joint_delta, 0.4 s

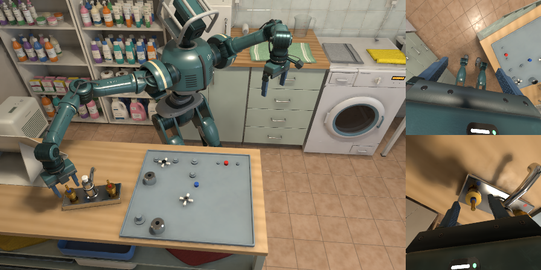R joints 53 108 -74 63 108 -79 130, 185 -754 947, 0 0 -100, -8 100 0, 64. L joints 122 18 -96 69 -63 104 -127, 494 86 1191, 0 0 -100, 0 -100 0, 110. Torso joints 382. Base. Camera 1053 -779 1837, -56 48 -68, 66 75 -2

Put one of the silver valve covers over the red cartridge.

R496535628552456392387500 B500500500
